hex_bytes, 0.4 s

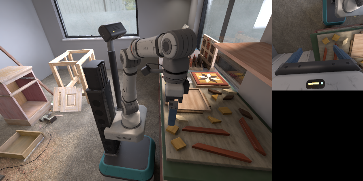R 105 311 351, 0 100 0, 18 0 98, 110. Base. Camera 630, -3 54 84, 100 5 0

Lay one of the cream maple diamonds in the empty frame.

8037F48028008008000008057F9862
